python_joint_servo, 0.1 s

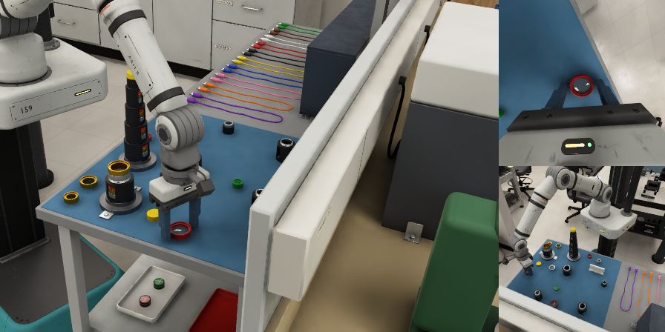R joints 1 57 79 0 44 3, 700 -10 18, 0 0 -100, -7 -100 0, 58. Torso joints 544. Base. Camera 1400 -607 732, -56 64 -52, 72 69 6
arm.servo_j([0.015, 0.988, 1.382, -0.003, 0.771, 0.056])
arm.gripper.move(0.058)
torso.move(0.544)
base.move(0.000, 0.000, 0.000)

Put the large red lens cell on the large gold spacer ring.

arm.servo_j([0.015, 0.992, 1.382, -0.003, 0.767, 0.056])
